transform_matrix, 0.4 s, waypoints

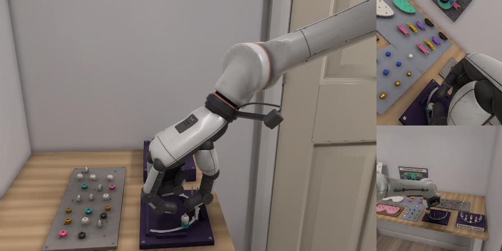R 529 -198 46, 1 -1 -100, 100 -7 1, 3, tips 24 49 154, 26 84 156, 9 61 103, -14 59 88, -31 57 79. Base. Camera 737 351 440, -35 -87 -36, -93 37 1
matrix: 0.073 0.997 0.007 0.529 0.997 -0.073 -0.009 -0.198 -0.009 0.008 -1.000 0.046; gripper: 0.003; thumb: 0.024 0.049 0.154; index: 0.026 0.084 0.156; middle: 0.009 0.061 0.103; ring: -0.014 0.059 0.088; little: -0.031 0.057 0.079
base: 0.000 0.000 0.000

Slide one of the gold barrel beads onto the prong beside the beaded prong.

matrix: 0.043 0.999 0.003 0.625 0.999 -0.043 -0.008 -0.274 -0.008 0.004 -1.000 0.050; thumb: 0.024 0.049 0.155; index: 0.025 0.083 0.156; middle: 0.009 0.061 0.105; ring: -0.014 0.058 0.093; little: -0.031 0.057 0.083
